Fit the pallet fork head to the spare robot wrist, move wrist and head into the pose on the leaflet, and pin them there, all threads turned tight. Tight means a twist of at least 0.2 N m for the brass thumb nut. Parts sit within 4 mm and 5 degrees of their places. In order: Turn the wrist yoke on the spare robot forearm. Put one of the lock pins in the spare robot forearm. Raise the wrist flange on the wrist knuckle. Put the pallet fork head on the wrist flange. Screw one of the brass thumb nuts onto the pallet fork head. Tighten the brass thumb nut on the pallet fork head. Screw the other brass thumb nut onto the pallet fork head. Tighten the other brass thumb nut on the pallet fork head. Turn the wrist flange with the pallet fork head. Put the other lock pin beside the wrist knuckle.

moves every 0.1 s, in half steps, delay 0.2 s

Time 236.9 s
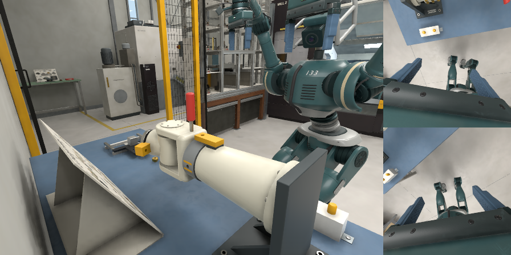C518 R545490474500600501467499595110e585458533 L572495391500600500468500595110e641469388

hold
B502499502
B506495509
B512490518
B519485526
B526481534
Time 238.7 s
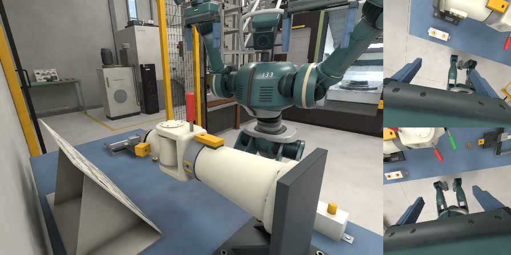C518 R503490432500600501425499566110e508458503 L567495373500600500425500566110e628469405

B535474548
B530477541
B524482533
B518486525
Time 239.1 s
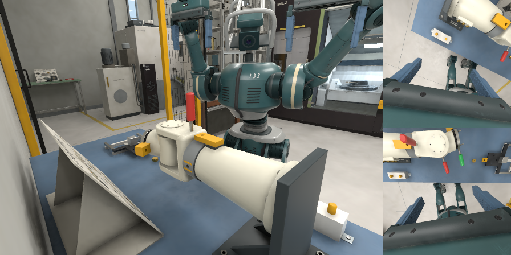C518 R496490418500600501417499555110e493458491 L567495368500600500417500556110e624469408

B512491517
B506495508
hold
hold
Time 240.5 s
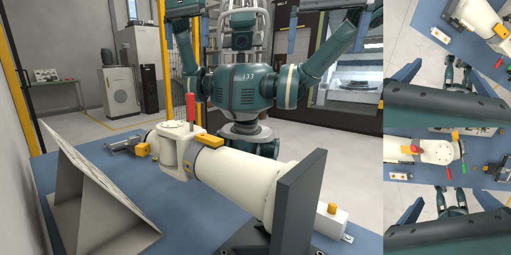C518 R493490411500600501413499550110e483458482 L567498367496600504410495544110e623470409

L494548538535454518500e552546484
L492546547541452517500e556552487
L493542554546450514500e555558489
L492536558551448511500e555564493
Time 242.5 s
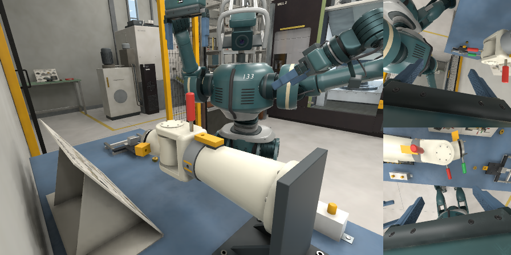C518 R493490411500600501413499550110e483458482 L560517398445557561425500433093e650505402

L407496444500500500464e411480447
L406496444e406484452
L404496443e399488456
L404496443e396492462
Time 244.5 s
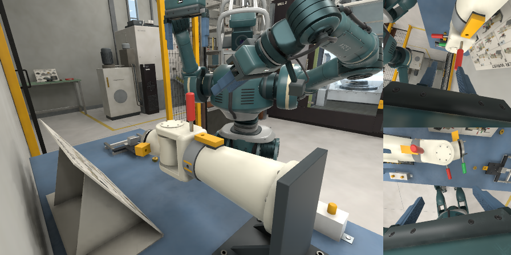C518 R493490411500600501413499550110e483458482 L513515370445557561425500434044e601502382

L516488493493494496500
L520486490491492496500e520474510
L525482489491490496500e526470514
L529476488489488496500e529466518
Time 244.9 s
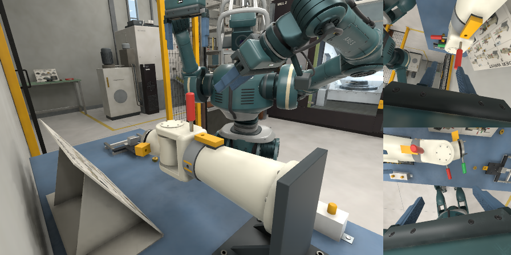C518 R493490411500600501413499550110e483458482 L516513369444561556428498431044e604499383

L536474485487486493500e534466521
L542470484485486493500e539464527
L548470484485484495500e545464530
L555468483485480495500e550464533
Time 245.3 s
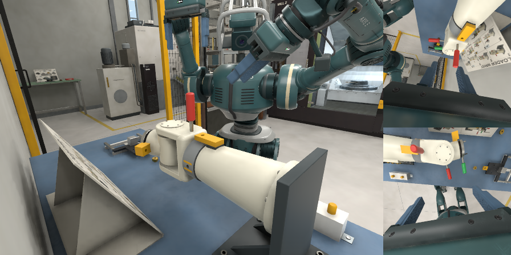C518 R493490411500600501413499550110e483458482 L522509366442567546434494425044e609493386

L561466482487478495500e555466538
L567466483486476497500e558468543
L570468486486476499500e562474546
L574470487488476500500e564480548
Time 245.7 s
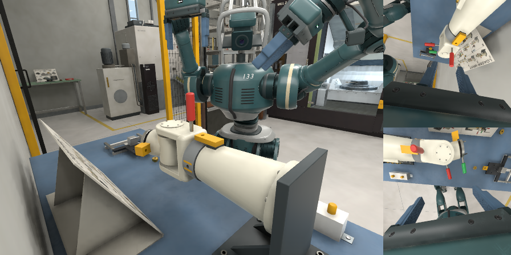C518 R493490411500600501413499550110e483458482 L534502363439573530446488417044e620486393

L578472490489474502500e565486550
L579476492493474505500e567494553
L578480496494476507500e565502550
L576484499496476507500e563508550
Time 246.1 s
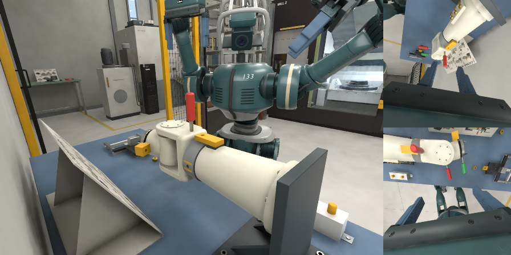C518 R493490411500600501413499550110e483458482 L553495360433574509464479409044e637481406

L573490503496478509500e562516548
L566496506498480510500e560524545
L560502508501482513500e555530540
L551506511503486515500e550536537
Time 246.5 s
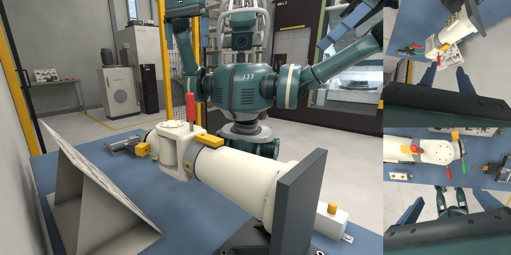C518 R493490411500600501413499550110e483458482 L568493360428569496482475405044e651485416

L542510513503488515500e544540532
L532512515503490515500e539542527
L523514517503492515500e536544522
L514516519505496515500e530546514
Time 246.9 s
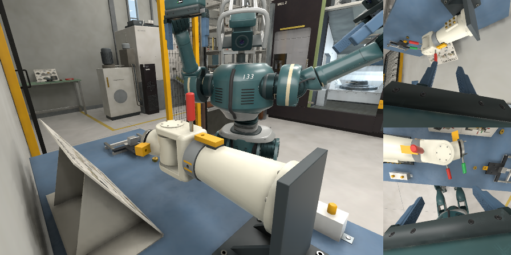C518 R493490411500600501413499550110e483458482 L577494362422562490493475403044e659491422

L506516520505498515500e525546509
L498514518505500513500e519542506
L494512519503502513500
L490512520504504511500
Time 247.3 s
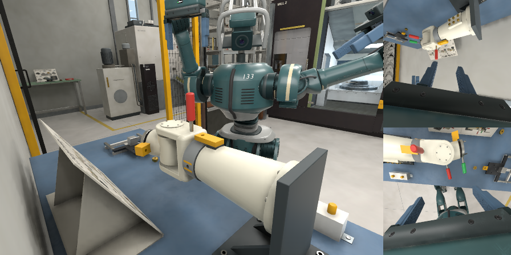C518 R493490411500600501413499550110e483458482 L579498367415551490499478402044e666503426

L485510521504504511500
L483510521502506509500e506532493
L484508519502506509500e502532488
L484506517503506507500e502526490
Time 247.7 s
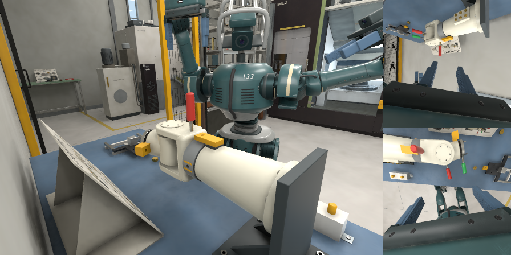C518 R493490411500600501413499550110e483458482 L576500371411545493497480402044e668511425

L484504517501504504500e501518494
L487502514501504504500e499512494
L490502510e499512494
L492502507502502502500e499506496
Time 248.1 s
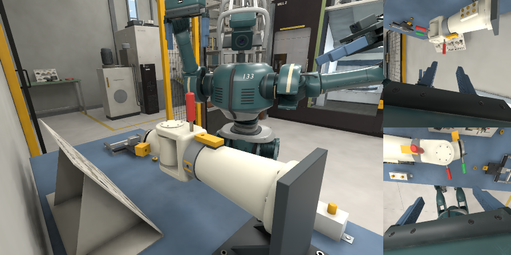C518 R493490411500600501413499550110e483458482 L573501374409541497495481402044e669514424

Le500506498
L500500502
hold
hold
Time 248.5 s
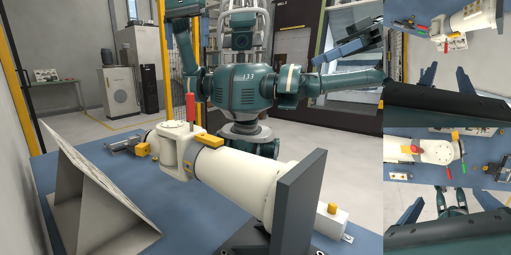C518 R493490411500600501413499550110e483458482 L572501375408540498494482402044e668516423

L486502499500504500500
L474506497500508498500
L465510493501510496500e448590397
L459508491501512496500e429590391
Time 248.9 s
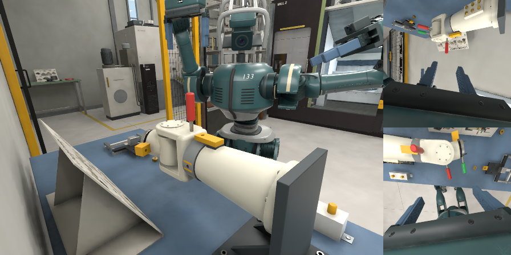C518 R493490411500600501413499550110e483458482 L570501376408540500492482402044e668517421

L453506492501512496500e432558416
L446510495501514494500
L429514489501520494500
L411518486502526492500
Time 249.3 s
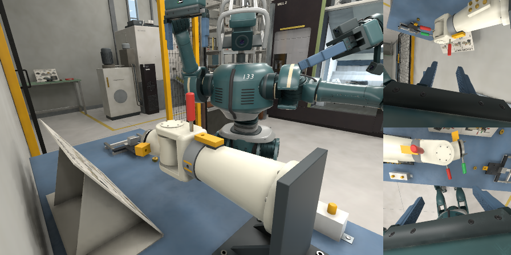C518 R493490411500600501413499550110e483458482 L562503374410543508483483403044e655533402

L401520485502528490500
L400520487502528490500
L403520486504528491500
L405520484504526491500
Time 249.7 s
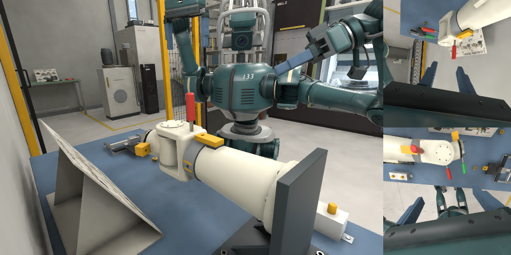C518 R493490411500600501413499550110e483458482 L543507371416548525464486408044e634536387

L405520484502526490500
L405520484502526492500
L406520482502526492500
L408522489502526492500
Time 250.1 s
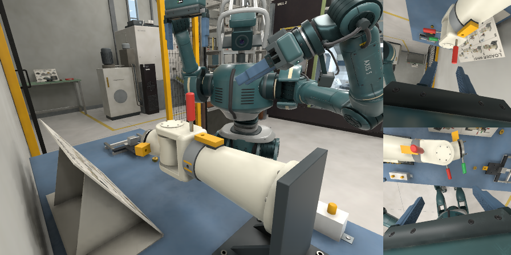C518 R493490411500600501413499550110e483458482 L523511368427553543445492417044e610533379

L419528506502526492500
L435532519502524492500
L459528520501516494500
L478520518501508496500
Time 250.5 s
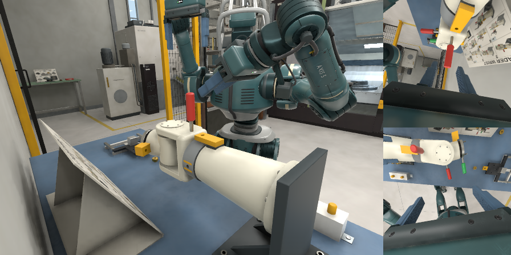C518 R493490411500600501413499550110e483458482 L503517368442557559428498431044e582526379

hold
hold
L500500498500500500500
hold
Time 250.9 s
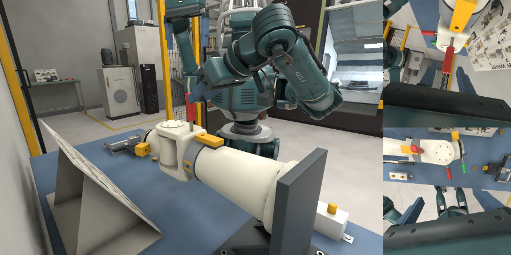C518 R493490411500600501413499550110e483458482 L500520370445557561425499434044e579526380

L500500500
L500502502
L492508507
L485516513
L480520518
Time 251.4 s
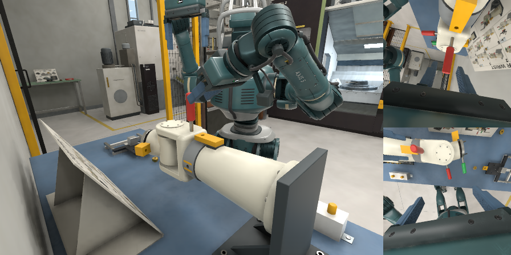C518 R493490411500600501413499550110e483458482 L500520371445557561425499434044e578526380

L479520520
L479520522
L481520521
L484518519
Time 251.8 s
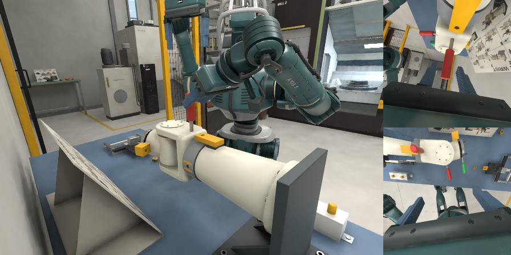C518 R493490411500600501413499550110e483458482 L496524374445557561425499434044e578530381

L487514516
hold
hold
L500500500500500500476
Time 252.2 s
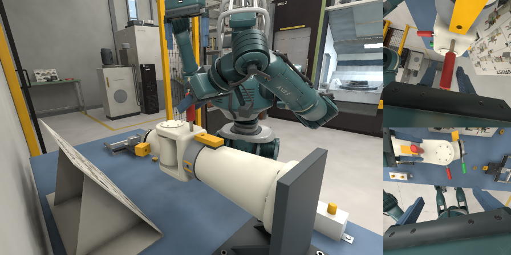C518 R493490411500600501413499550110e483458482 L493527378445557561425499434044e577533381

hold
hold
hold
L502500500
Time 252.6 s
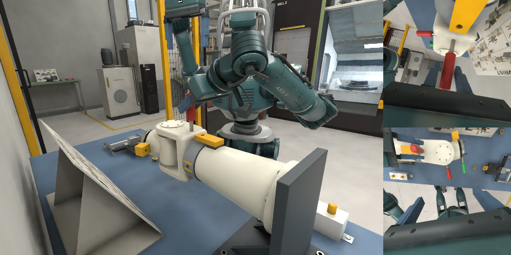C518 R493490411500600501413499550110e483458482 L493527378445558561425499434029e577533381

hold
hold
L509502506494500507500
L518502514488500516500e541522490
L530504525481502523500
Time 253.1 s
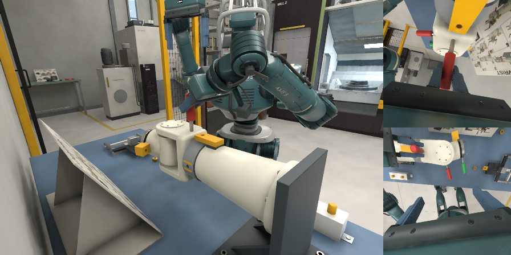C518 R493490411500600501413499550110e483458482 L492527378444557560426497433022e578534381

L538506532476502526500
L542510535473502529500
L540514535472502529500
L540518533472502529500
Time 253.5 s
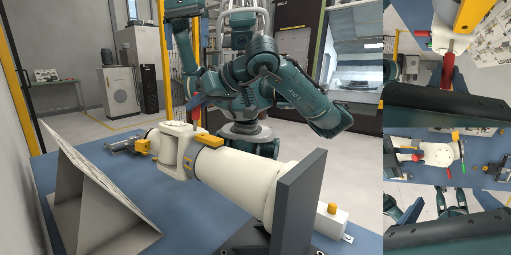C518 R492490411500600501413499550110e483458482 L497528382435555552428477434023e587539379

L538522532473504529500
L539524531473504529500
L537528530472502529500
L535532528472502529500
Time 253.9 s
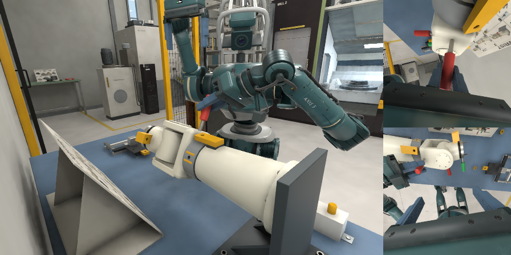C518 R493490411500600501413500550110e483458482 L503531388424549542436450442023e601549381

L534534525472502529500
L530538525472502529500
L528540522473502529500
L527542520474502527500
